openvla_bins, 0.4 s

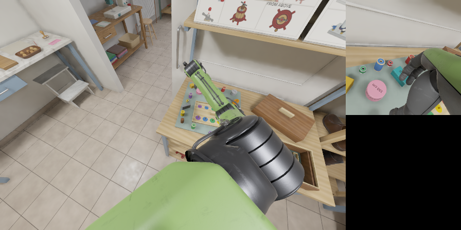R 187 -197 779, -1 42 91, 92 -34 17, 54, tips 15 12 125, 24 82 125, 7 81 125, -10 40 66. Base. Camera 1548, 0 -53 -85

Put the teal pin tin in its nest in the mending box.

177 115 133 131 160 175 143 128 128 128 128 128 128 128 128 128 128 128 128 128 128 128
